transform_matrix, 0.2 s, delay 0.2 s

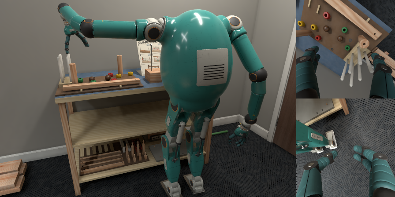R -99 -324 413, 30 13 -94, -24 -95 -21, 39, tips 0 -29 145, 12 28 147, -12 28 147. L 357 638 1066, 10 -17 -98, -50 84 -20, 126, tips 0 75 145, 12 -74 147, -12 -74 147. Base. Camera -1063 612 1237, 89 -28 -37, -31 -95 -1
right matrix: 0.922 -0.244 0.302 -0.099 -0.293 -0.947 0.130 -0.324 0.254 -0.209 -0.944 0.413; gripper: 0.039; thumb: 0.000 -0.029 0.145; index: 0.012 0.028 0.147; middle: -0.012 0.028 0.147
left matrix: -0.860 -0.501 0.098 0.357 -0.511 0.842 -0.174 0.638 0.005 -0.200 -0.980 1.066; gripper: 0.126; thumb: 0.000 0.075 0.145; index: 0.012 -0.074 0.147; middle: -0.012 -0.074 0.147
base: 0.000 0.000 0.000

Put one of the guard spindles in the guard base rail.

right matrix: 0.922 -0.244 0.302 -0.099 -0.294 -0.947 0.130 -0.324 0.254 -0.208 -0.944 0.413; gripper: 0.040; index: 0.012 0.028 0.146; middle: -0.012 0.028 0.146
left matrix: -0.814 -0.577 0.063 0.377 -0.580 0.803 -0.135 0.663 0.027 -0.146 -0.989 1.058
